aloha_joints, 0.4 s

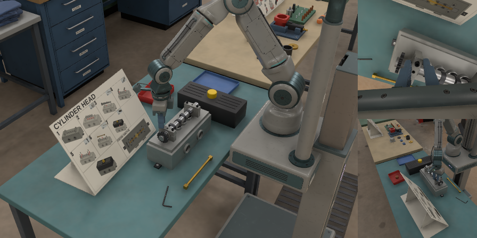R joints -7 29 38 112 -25 46 -148, 435 285 159, 0 0 -100, 45 -90 0, 22. Torso joints 553. Camera -289 1296 1144, 43 -66 -61, -84 -54 0
[-0.115, 0.509, 0.671, 1.961, -0.433, 0.807, -2.576, 0.20, 0.553]

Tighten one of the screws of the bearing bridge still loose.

[-0.287, 0.457, 0.448, 1.963, -0.276, 0.769, -1.771, 0.00, 0.553]
